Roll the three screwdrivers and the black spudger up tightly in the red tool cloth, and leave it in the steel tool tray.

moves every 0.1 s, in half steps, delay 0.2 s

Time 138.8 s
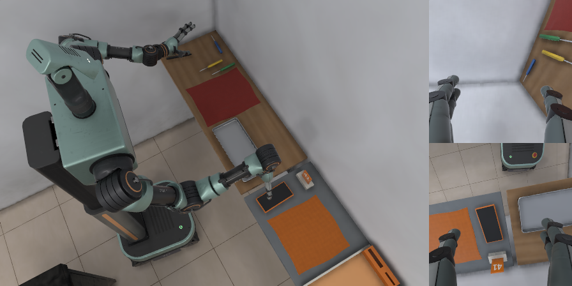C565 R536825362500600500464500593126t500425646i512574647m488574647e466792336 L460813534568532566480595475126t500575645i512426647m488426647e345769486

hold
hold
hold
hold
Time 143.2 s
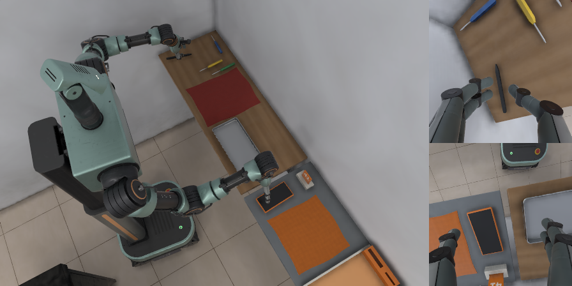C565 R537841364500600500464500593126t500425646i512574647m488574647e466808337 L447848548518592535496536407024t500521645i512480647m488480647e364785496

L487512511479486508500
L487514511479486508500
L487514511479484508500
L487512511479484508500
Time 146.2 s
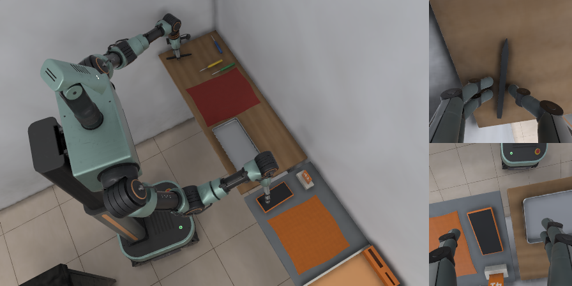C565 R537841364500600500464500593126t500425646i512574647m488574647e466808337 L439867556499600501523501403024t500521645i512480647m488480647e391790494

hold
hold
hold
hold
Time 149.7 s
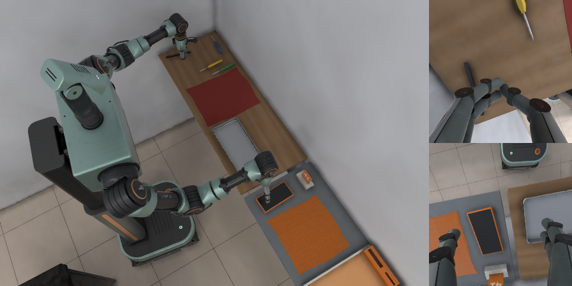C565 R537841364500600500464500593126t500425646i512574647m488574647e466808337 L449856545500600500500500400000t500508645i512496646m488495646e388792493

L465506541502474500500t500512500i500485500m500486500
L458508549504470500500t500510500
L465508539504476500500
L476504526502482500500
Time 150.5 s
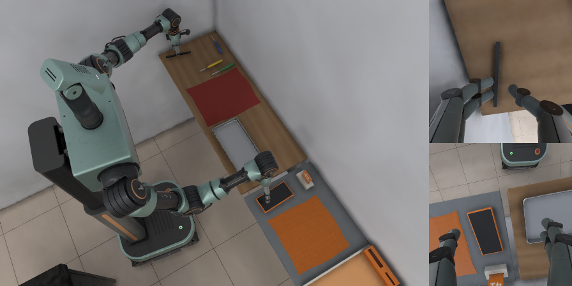C565 R537841364500600500464500593126t500425646i512574647m488574647e466808337 L439859557499600502525502403023t500521645i512481646m488481646e387788496

L496504502
L494512506t500496499i500503499m500503499
L497522508t500498500i500501500m500502500
L496526506t500498500i500502500
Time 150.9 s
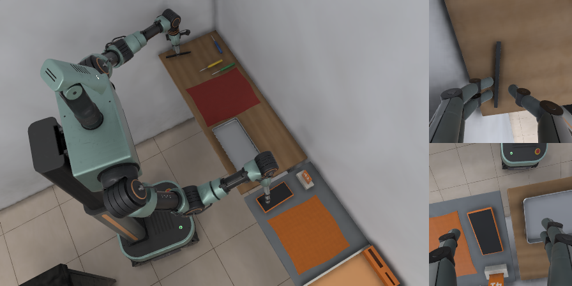C565 R537841364500600500464500593126t500425646i512574647m488574647e466808337 L439860557499600502525502403024t500521645i512481646m488480646e388789496

L498524502t500500501i500500501m500500501
L498520498t500498500i500502500m500501500
Lt500501500i500500501m500500501
Lt500501500i500499500
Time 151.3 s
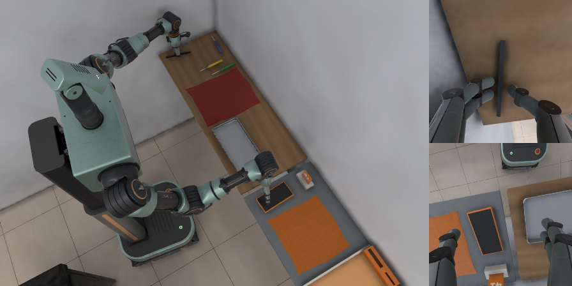C565 R537841364500600500464500593126t500425646i512574647m488574647e466808337 L439866559499600502525502403020t500519645i512482647m488482646e392789495

Li500499500
Lt500496501i500505500m500505500
Lt500496500m500506499
Lt500495500i500505500m500507499
Lt500494500i500506500m500506500
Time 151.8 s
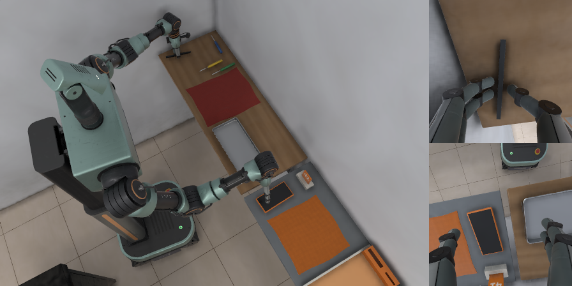C565 R537841364500600500464500593126t500425646i512574647m488574647e466808337 L439866559499600502525502403019t500519645i512483647m488483647e392789495

Li500506500m500505500
Lt500495500i500506500m500505500
Lt500498499i500502499m500501499
Lt500495498i500503498m500503498
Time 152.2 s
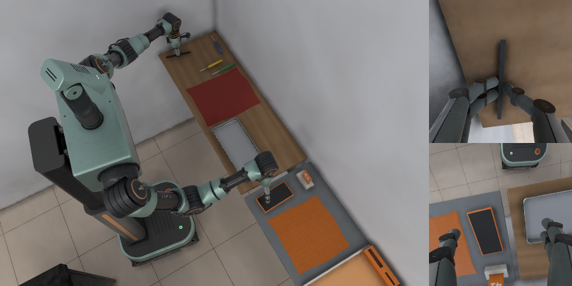C565 R537841364500600500464500593126t500425646i512574647m488574647e466808337 L439866559499600502525502403006t500512646i512489647m488489647e392789495

Lt500492496i500505497m500505497
hold
hold
hold
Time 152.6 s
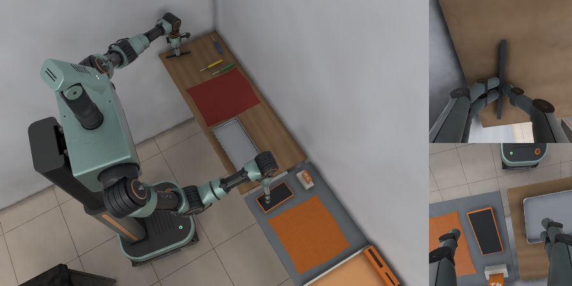C565 R537841364500600500464500593126t500425646i512574647m488574647e466808337 L438866559499600502525502403005t500512646i512490647m488490646e392789495

L500484498i500506498
L500470498
L500456496
L505452488500502498500
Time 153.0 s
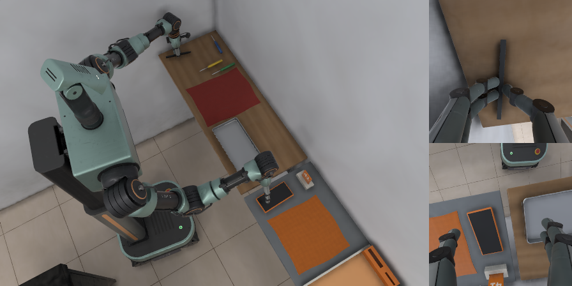C565 R537841364500600500464500593126t500425646i512574647m488574647e466808337 L439866559499600502525502403004t500511645i512490647m488490646e392789495

L524460466500516498500
L542474443498532500500
L562488419498544502500
L573494406500552500500
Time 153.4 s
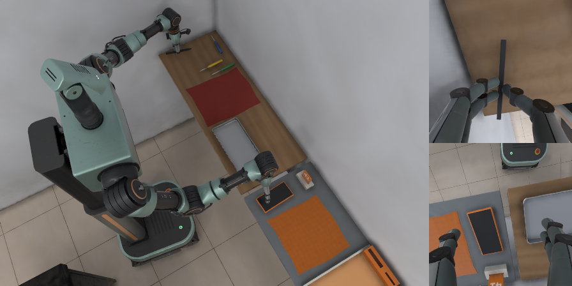C565 R537841364500600500464500593126t500425646i512574647m488574647e466808337 L441857556500600503520503402004t500511645i512490647m488490646e387788496

L579498398500556500500
L579498398498556500500
L579498400498554500500
L579498400498554500500
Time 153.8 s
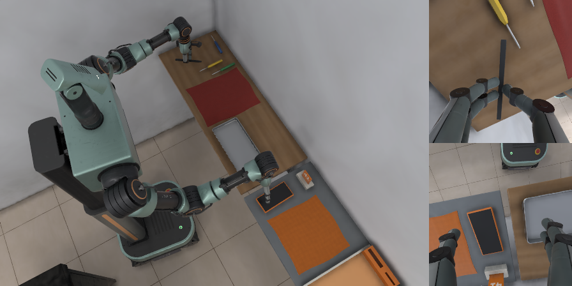C565 R537842364500600500464500593126t500425646i512574647m488574647e466808337 L456856538500600502484502401004t500511645i512490647m488490646e391796489

L579498400498554500500
L581498398500556500500
L581498400500556500500
L577500400500556500500
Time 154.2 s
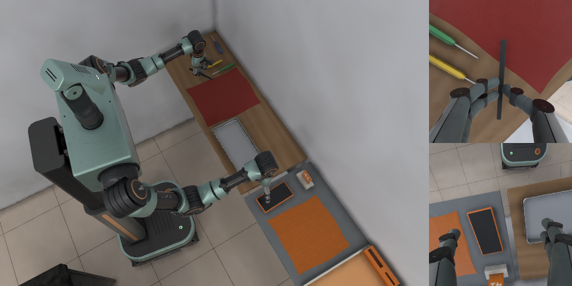C565 R537841364500600500464500593126t500425646i512574647m488574647e466808337 L473856517500600501446501416004t500511645i512490647m488490646e403803477

L570506411500552500500
L557512428500544500500
L536524451500528500500
L518536475
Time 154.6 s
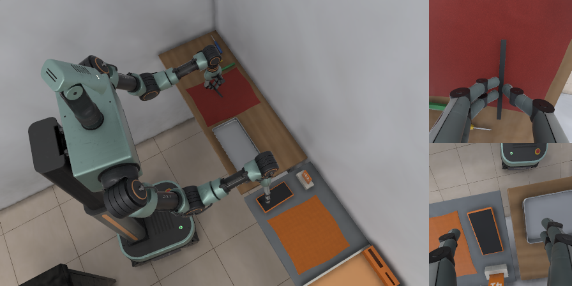C565 R537842364500600500464500593126t500425646i512574647m488574647e466808337 L490857496500600501417501444004t500511645i512490647m488490646e417806462

L505536492
L500528496
L498514498
hold
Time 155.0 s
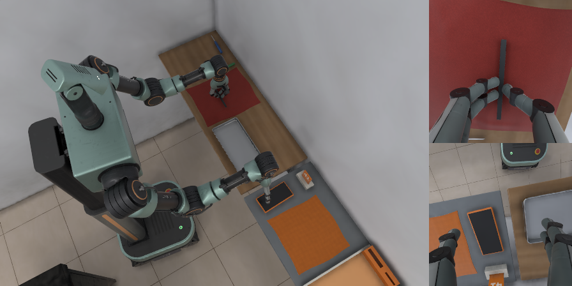C565 R537842364500600500464500593126t500425646i512574647m488574647e466808337 L495864489500600500411500455004t500511645i512490647m488490646e422806457

L498498500
hold
hold
hold
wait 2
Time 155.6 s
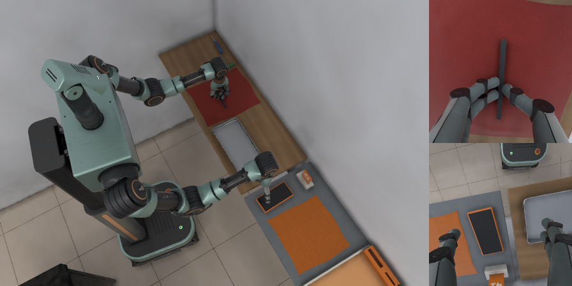C565 R537842364500600500464500593126t500425646i512574647m488574647e466808337 L495866489500600500411501455004t500511645i512490647m488490646e422806456

L496498500
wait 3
Lt500497499i500503499m500503499
L498494498t500499500i500501500m500501500
L498492498t500502500i500498500m500498500
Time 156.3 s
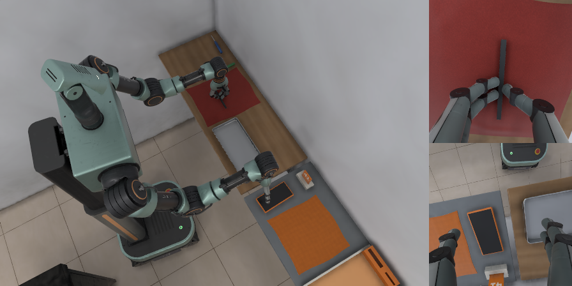C565 R537842364500600500464500593126t500425646i512574647m488574647e466808337 L495866490500600500411501455004t500511645i512490647m488490646e422806457

L498490498t500503500i500497500m500497500
L498480500t500504500i500496500m500496500
L498470500t500499500i500500499m500500499
L496464504500498500500t500507500i500492500m500492500
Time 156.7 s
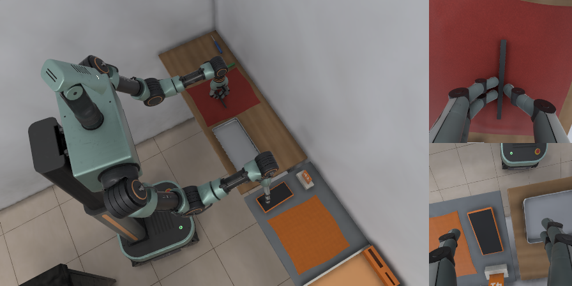C565 R537842364500600500464500593126t500425646i512574647m488574647e466808337 L495864489500600500411501455009t500514646i512488647m488488646e422806457

L491462509500490500500t500508500i500491500m500491500
L484468521500470500500
L476482530498450500500
L473492536498442500500
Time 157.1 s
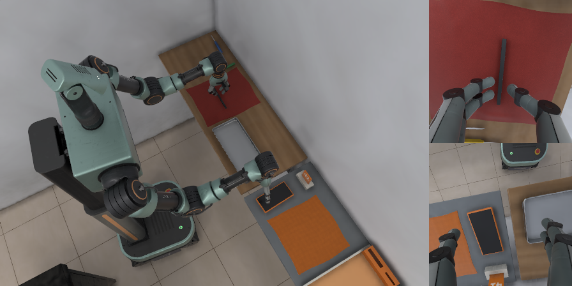C565 R537842364500600500464500593126t500425646i512574647m488574647e466808337 L494857491501600501414501449023t500521646i512481647m488481646e421806458

L471498540500440500500
L469498542500436500500
L471498540500438500500
L471496540500438500500
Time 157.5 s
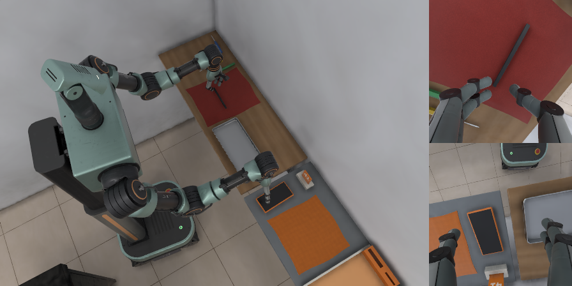C565 R537842364500600500464500593126t500425646i512574647m488574647e466808337 L489856499500600500443500418028t500523646i512478647m488478646e417806464

L469498540500438500500
L469498540500436500500
L471498540500438500500
L471496540500440500500
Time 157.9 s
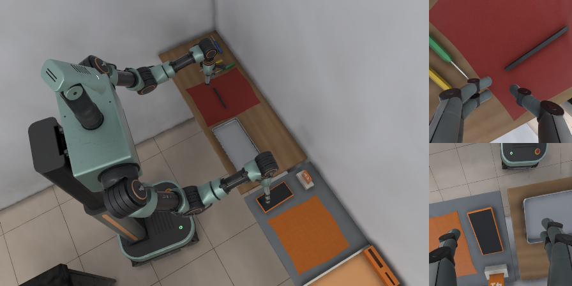C565 R537842364500600500464500593126t500425646i512574647m488574647e466808337 L482856508500600500486500401028t500523646i512478647m488478646e412804470

L469496540500438500500
L469498540500438500500
L471498538500440500500
L476496530500452500500
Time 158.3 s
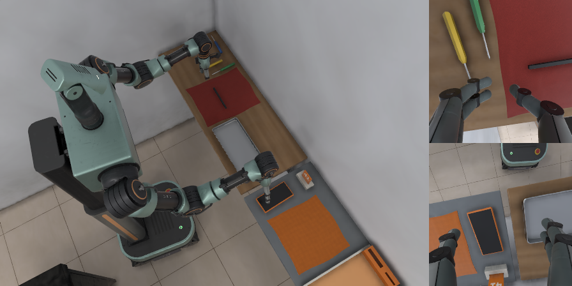C565 R537842364500600500464500593126t500425646i512574647m488574647e466808337 L476856517500600500531500405028t500523646i512478647m488478646e408802476

L483496519500466500500
L491498509500482500500
L496498502
hold
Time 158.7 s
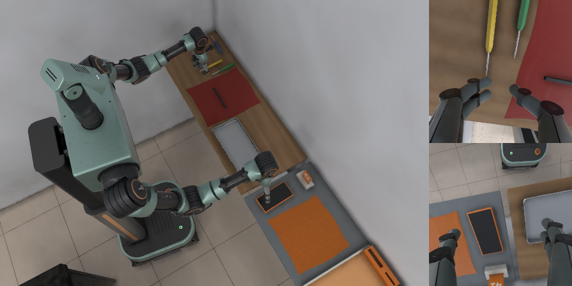C565 R537841364500600500464500593126t500425646i512574647m488574647e466808337 L472856523500600500559500419028t500523646i512478647m488478646e405800480

hold
B500501499
B502509494
B505523485
B509538476
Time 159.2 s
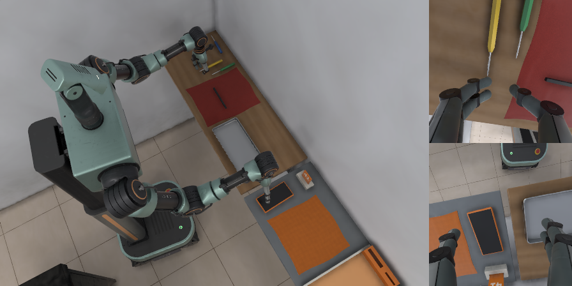C565 R537841364500600500464500593126t500425646i512574647m488574647e466808337 L472856524500600500560500420028t500523646i512478647m488478646e405800481

B512549469
B512552468
B511548470
B509537476
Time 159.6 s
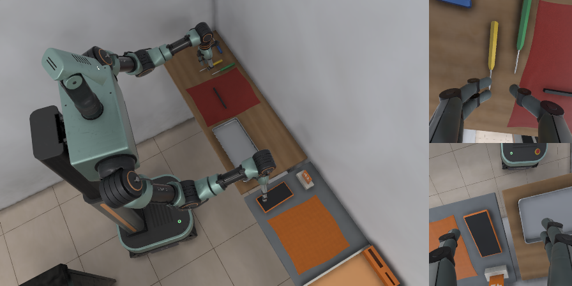C565 R534842368500600500471500596126t500425646i512574647m488574647e462808346 L480855532500600500554500416028t500523646i512478647m488478646e410800494

B505521486
hold
hold
hold
